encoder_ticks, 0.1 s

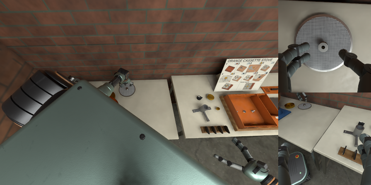R joints -23 54 88 125 -60 -16, 388 -341 278, 36 81 -47, 92 -39 3, 126, tips 0 -75 146, 12 74 147, -12 74 147. L joints 11 22 58 17 -62 118, 474 455 78, 14 12 -98, 61 -79 -1, 55, tips 0 36 146, 12 -36 146, -12 -36 147. Torso joints 933. Base. Camera 107 38 916, 39 29 -87, 59 -81 0
1784,2659,3047,3470,1362,1867,126,0,-75,146,12,74,147,-12,74,147,2174,2295,2711,2241,1343,3387,55,0,36,146,12,-36,146,-12,-36,147,933,0,0,2048

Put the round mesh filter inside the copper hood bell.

1784,2659,3047,3471,1362,1866,126,0,-75,146,12,74,147,-12,74,147,2187,2295,2680,2250,1354,3386,56,0,36,146,12,-36,146,-12,-37,146,933,0,0,2048
